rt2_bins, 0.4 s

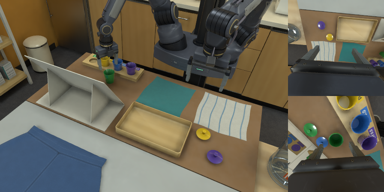R 357 -403 118, 0 -1 -100, -87 49 0, 86. L 531 130 329, 0 0 -100, 0 -100 0, 110. Base. Camera 1170 180 822, -66 -30 -69, -43 90 3

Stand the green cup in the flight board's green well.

0 128 128 103 128 128 128 56 128 128 128 128 128 128 0 128 128 128
